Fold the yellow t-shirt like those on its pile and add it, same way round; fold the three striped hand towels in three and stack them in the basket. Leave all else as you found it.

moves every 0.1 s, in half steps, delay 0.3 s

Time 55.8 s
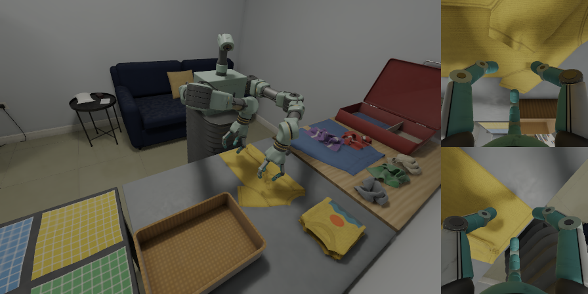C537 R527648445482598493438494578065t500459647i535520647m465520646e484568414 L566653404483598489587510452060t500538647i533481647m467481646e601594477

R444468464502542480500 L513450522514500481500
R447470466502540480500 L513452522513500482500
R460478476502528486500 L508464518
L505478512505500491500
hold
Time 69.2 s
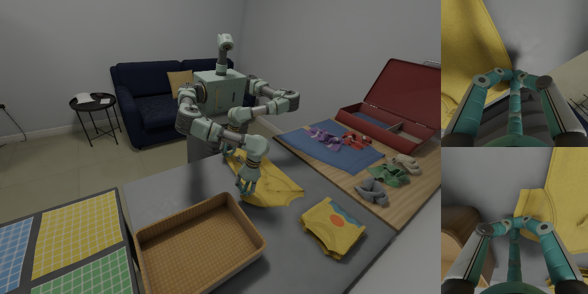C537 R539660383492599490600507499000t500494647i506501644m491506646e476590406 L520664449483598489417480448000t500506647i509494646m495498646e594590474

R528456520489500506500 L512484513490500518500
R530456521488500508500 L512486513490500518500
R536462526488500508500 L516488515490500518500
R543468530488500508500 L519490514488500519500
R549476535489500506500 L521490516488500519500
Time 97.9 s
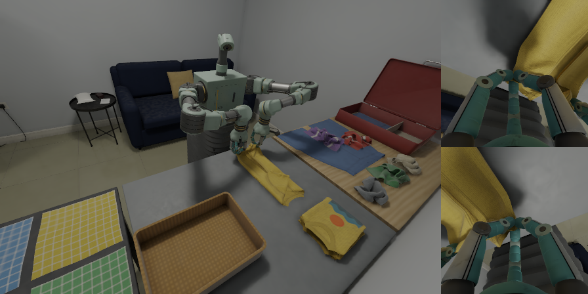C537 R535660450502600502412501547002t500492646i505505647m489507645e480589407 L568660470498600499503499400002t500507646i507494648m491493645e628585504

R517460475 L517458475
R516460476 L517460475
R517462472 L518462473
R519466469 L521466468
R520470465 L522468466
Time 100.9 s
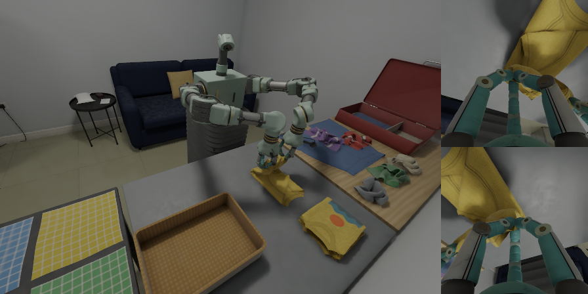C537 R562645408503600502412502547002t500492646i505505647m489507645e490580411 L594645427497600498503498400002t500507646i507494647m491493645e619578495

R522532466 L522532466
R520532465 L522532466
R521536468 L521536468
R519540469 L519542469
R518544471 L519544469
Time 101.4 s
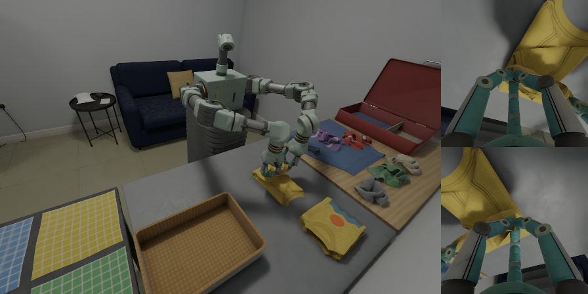C537 R567652400503600502412501547002t500492646i505505647m489507645e495584412 L599652420497600498503498400002t500507646i507494647m491493645e616583490

R517544472 L517544472
R511532478 L513532479
R506518490
hold
hold
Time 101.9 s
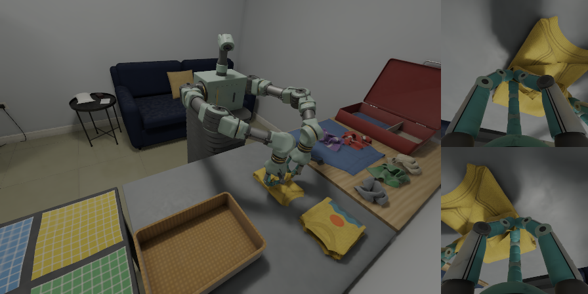C537 R570659395503600502412501547002t500492646i505505647m489507645e501591414 L603659414497600498503498400002t500507646i507494647m491493645e612589485

hold
hold
hold
hold
hold
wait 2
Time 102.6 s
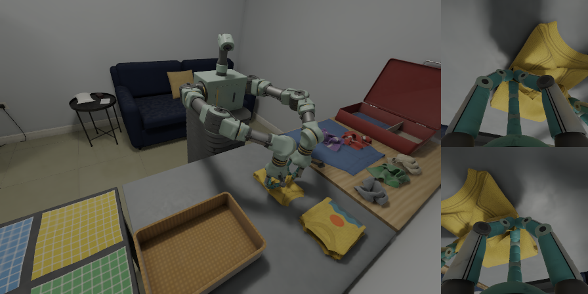C537 R571662393503600502412502547002t500492646i505505647m489507645e503593414 L604662412497600498503498400002t500507646i507494647m491493645e610591483

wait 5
R499502499 L500502503
R498506496 L503506503499500501500
R498510496 L504512501
R498512496 L504512501
L504510501
L501504501500502500500
L500500503
hold
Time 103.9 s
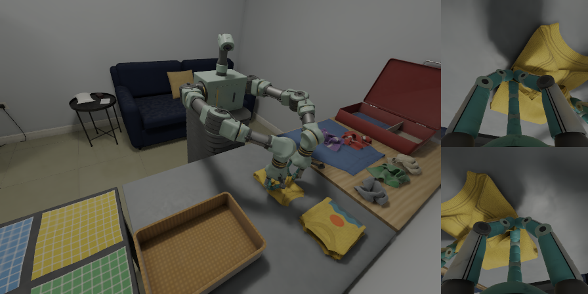C537 R571663392503600502412502547002t500492646i505505647m489507645e503594414 L604664412497600498503498400002t500507646i507494647m491493645e610593483

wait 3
Rt500528480i466478465 Lt500471479
R497498500t500519486i475483476m523486482 Lt500480486i474518476m523515481
Rt500498497i498497493m504497496 L500496503t500502496i496504492m503504495
Rt500481500i518508499m488506501 L501496501501498499500t500520500i516493499m486494501
Rt500478501i522511500m484509503 Lt500523501i520490500m482491502
R499498501t500477502i524513502m482510504 Lt500524502i523487502m480488504
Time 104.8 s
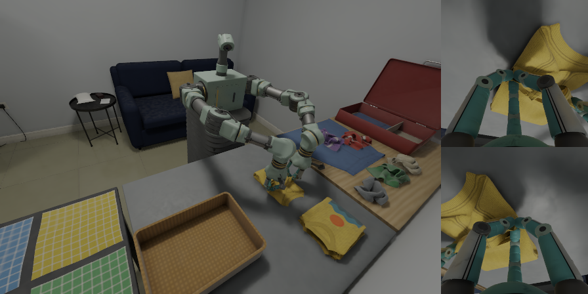C537 R571664392503600502412502547002t500492646i505505647m489507644e503594415 L604664412497600498502498400002t500507646i507494647m491493645e610593483

R499496501t500490501i512507501m485508502 Lt500510501i512493501m490494502
R499494501t500498500i503502500m490506501 L499494504t500502500i504498500m497498501
R496484502t500503500i499500500 L502484504t500497500i499501500
R494472500 L503472505t500498500
R493462499m499500500 L505462507m501500500
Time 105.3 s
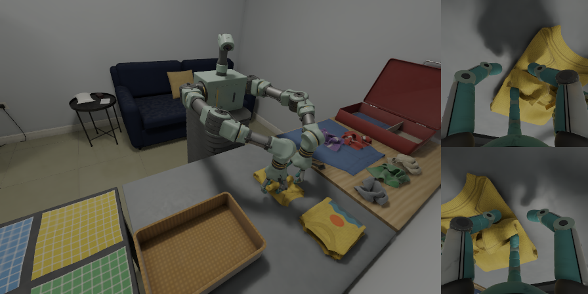C537 R571664391503600502412502547049t500467647i528516646m471516647e504594415 L605664412497600498503498400048t500533647i528484646m473484647e610593483

R490458499501502499500m504497500 L503458508499498501500
R488462508498512493500m506496500 L497462516493488502500
R483470517496524486500 L490468523487478502500
R479474527495534482500 L483474531479468503500
R479476532494538476500 L478476534478462504500
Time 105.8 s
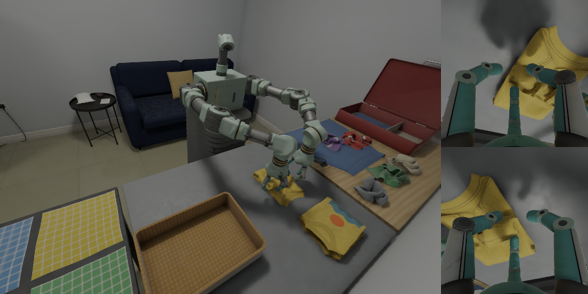C537 R571659391503600502412502548048t500470646i527515646m469518647e503591414 L606659412497600498504498400044t500530647i526485646m474485647e610590483

R478476534494538476500 L475478534475460504500
R480478535494538476500m501500500 L475478534476460506500
R480478535494540476500 L477478533475460504500
R481478534494540476500 L477478533476460506500
R481476534493540475500 L477476533476460506500
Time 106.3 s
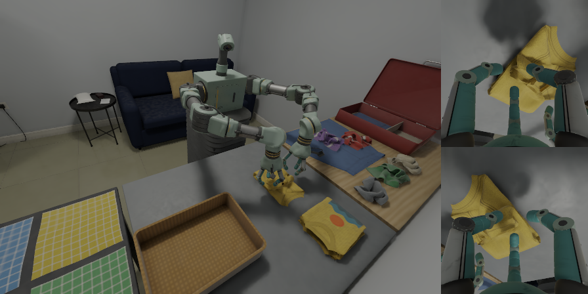C537 R567655395515599496425514565045t500470646i527515646m473515647e490589410 L603654417497599485525486404044t500530647i526485646m474485647e620587493

R481478531494538476500 L477478533476462506500
R484484524496528483500 L482484524483472504500
R491490516
L495494506
hold
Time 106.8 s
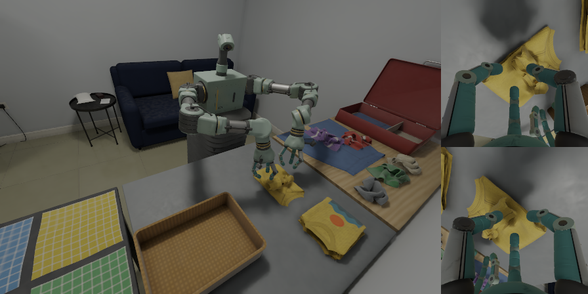C537 R564651401528595486447528580044t500470646i527515646m474515647e478589407 L599651422500595469549473417044t500530647i526485646m474485647e628586503

hold
hold
R506496505496502499500t500495500i503502500m496502500 L506492521501512496500
R515494510491502498500t500487500i511506500m489506500 L514486539502524491500
R522494514489502498500t500479500i518510500m482510500 L520482553505536488500
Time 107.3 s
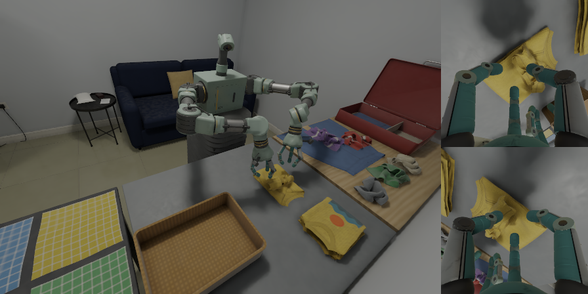C537 R564650402530594485452529583044t500470646i527515646m474515647e476589406 L598650423501594466553471420044t500530647i526485646m474485647e630586505

R527492518487502499500t500475500i522513500m478513500 L522480560505542488500
R527494518487502499500t500482500 L524478561505542488500
R526494515487502499500 L522478562506542487500
R526494515487502499500i504502500 L522478562505542486500
R525494514486502498500 L522478562506542487500
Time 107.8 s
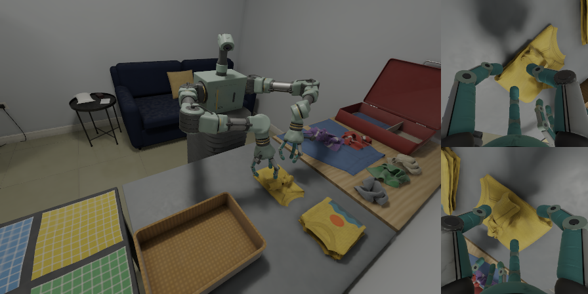C537 R567649403531593479453534582088t500447647i545526647m456526647e479589407 L601648430500595468536470412044t500530647i526485646m474485647e632584511

R526494515486502498500 L524478561506542487500
R525494517486502498500 L522478560506542487500
R526494515489502498500 L521478561506542487500
R525494514489502498500 L521478561505542486500
R521500513490502499500 L515480559503544487500
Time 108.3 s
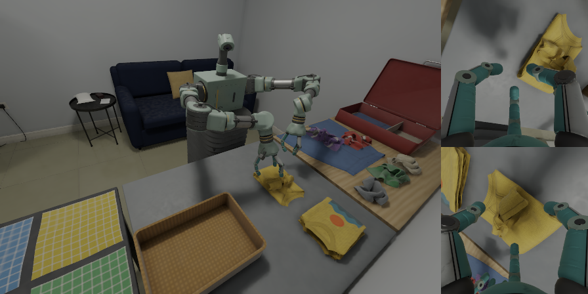C537 R572649406531590471454541579102t500441647i551530647m449529647e485587409 L606644442500596471508471405044t500530647i526485646m474485647e636580521

R518506510490502499500 L509482556503546487500
R513510509492502501500 L503484554502548489500e507484543
R512514508493502502500 L499486552501548487500
R510514506493500502500 L497486551501548487500
R512514508493500502500 L496488553501548487500
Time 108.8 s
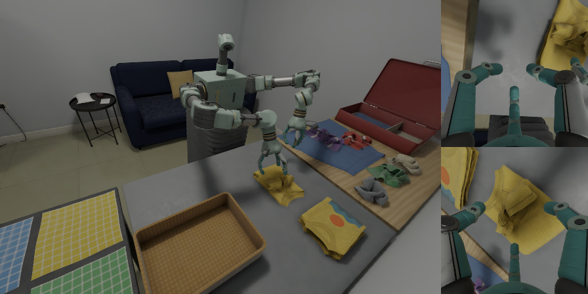C537 R577649408531588464456547576102t500441647i551530647m449529647e491586411 L609641453501596474478474406044t500530647i526485646m474485647e639576531

R510514506493500502500 L496486553501548487500
R510514506493502502500 L498488554501548487500
R512514508493502502500 L498486554501548487500
R512514508493502502500 L498486554501546487500
R512514508493502502500 L496486553501548487500
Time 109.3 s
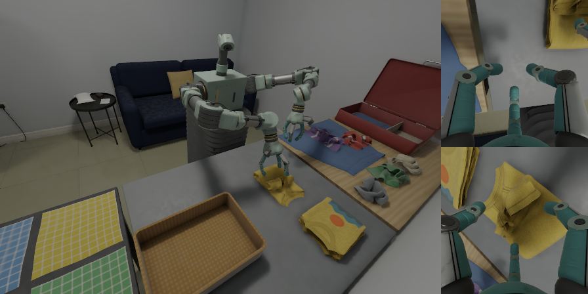C537 R580652409530587460455550574102t500441647i551530647m449529647e496587412 L609639463500596474448478418044t500530647i526485646m474485647e640574540

R510514506493502502500 L497486548501544487500
L498490536501534490500
hold
R499500501499500499500
hold
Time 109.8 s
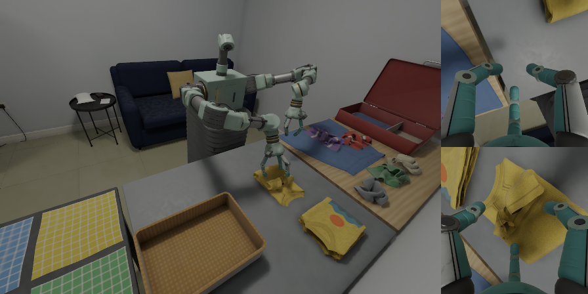C537 R582655410528585455456552573102t500441647i551530647m449529647e501588414 L609636472500596474424483438044t500530647i526485646m474485647e641573549

R497498500
hold
hold
hold
L496496502
L494496500
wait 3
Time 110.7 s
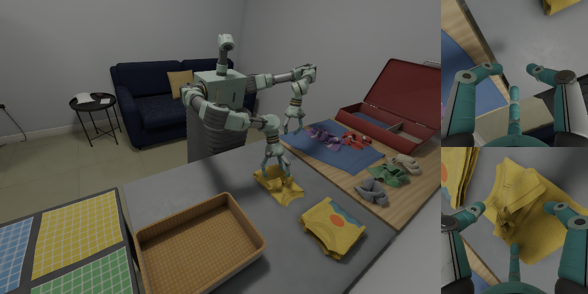C537 R583656410528585455456553572102t500441647i551530647m449529647e502588414 L609636474500597474420485442044t500530647i526485646m474485647e641573552

hold
R497504497
R498510496
R501516493
R501518493
R502518494500498500500
R502516491
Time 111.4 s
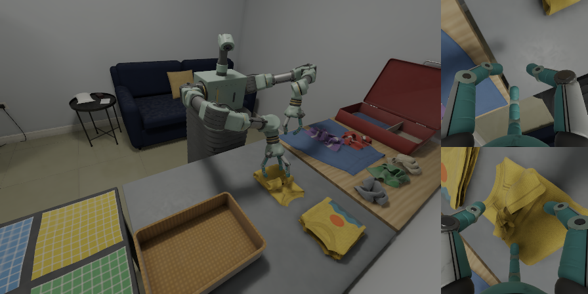C537 R583656410528585455456553572102t500441647i551530647m449529647e502589414 L609636474500597474420485442044t500530647i526485646m474485647e641573552

R506512487
R509506481 L497496500
R511502478
R513498477500500500500
R514496475
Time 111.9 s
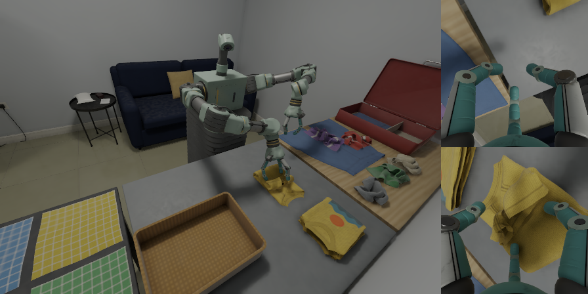C537 R584660408528585455455553572102t500441647i551530647m449529647e502591414 L609636474500597474420485442044t500530647i526485646m474485647e641573552

R514496475
R514496475
R514498475
R514498475
R513498477
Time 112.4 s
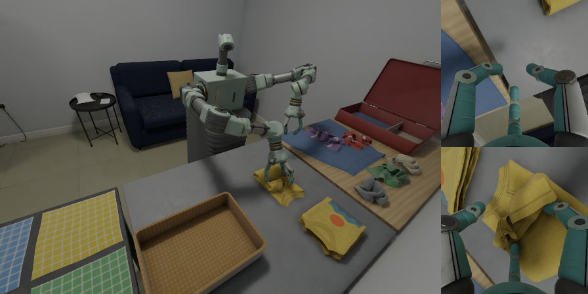C537 R586661404528585455455553572102t500441647i551530647m449529647e503593415 L609636474500597474420485442044t500530647i526485646m474485647e641573551

R509496481
hold
hold
R497498500
hold
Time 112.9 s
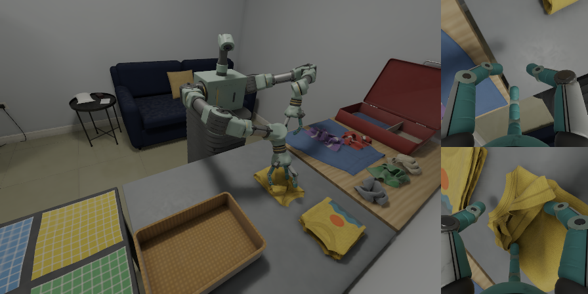C537 R590661399528585455455553572102t500441647i551530647m449529647e505594415 L609636474500597474420485442044t500530647i526485646m474485647e641573551

Ri499500500
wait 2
R502498491
R508498485
R511498478
R513498477i500499500
R514498475500500500500
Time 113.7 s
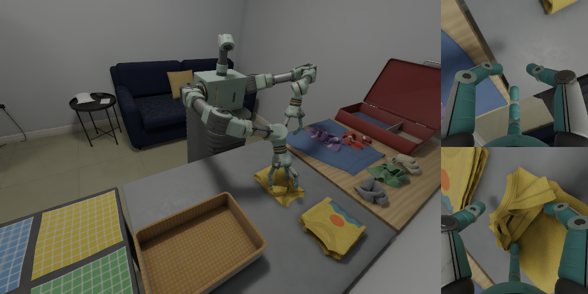C537 R590661398528585455455553572102t500441647i551530647m449529647e505594415 L609636474500597474420485442044t500530647i526485646m474485647e641573551

R514498475
R514498475
R514498475
R514498475
R513498477
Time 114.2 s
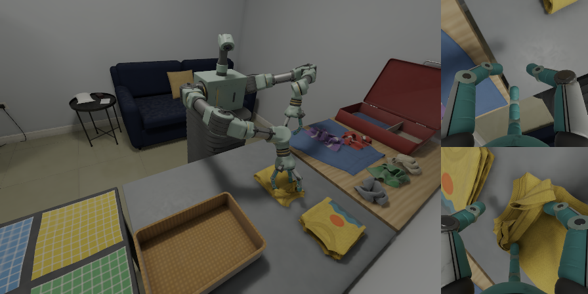C537 R593661394528585455455553572102t500441647i551529647m449530647e507596416 L609636474500597474420485442044t500530647i526485646m474485647e641573551

R509498484
hold
hold
hold
hold
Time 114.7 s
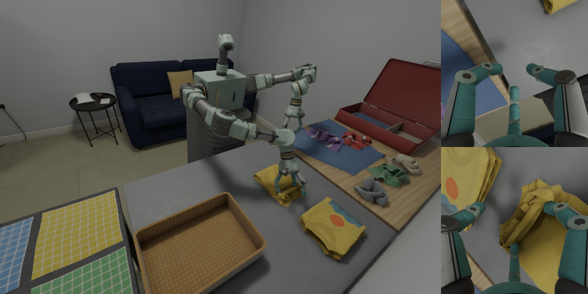C537 R596661389528585455455553572102t500441647i551529647m449529647e510597418 L609636474500597474420485442044t500530647i526485646m474485647e641573551

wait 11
R501498493
R506498487
R509498481
R511498478
R511498478
